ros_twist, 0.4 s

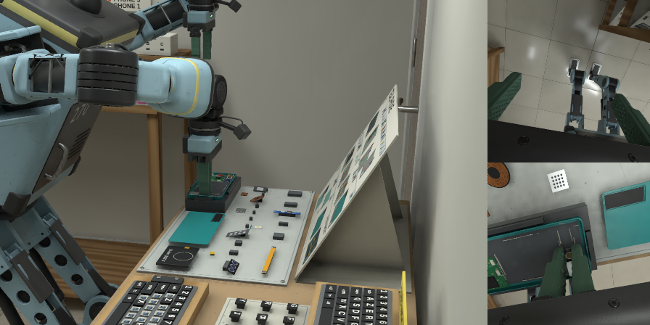R 428 -171 897, 0 0 -100, -1 -100 0, 9. L 329 231 1105, 0 0 -100, 0 -100 0, 110. Base. Camera 757 -1616 1405, -16 94 -29, 98 17 1

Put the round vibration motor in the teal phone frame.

right_twist: {linear: {x: 0.000, y: 0.000, z: 0.004}, angular: {x: 0.01, y: -0.01, z: -0.02}}
right_gripper: {position: 0.013}
left_twist: {linear: {x: 0.000, y: 0.000, z: 0.000}, angular: {x: 0.00, y: 0.00, z: 0.00}}
left_gripper: {position: 0.110}
cmd_vel: {linear: {x: 0.000, y: 0.000}, angular: {z: 0.000}}
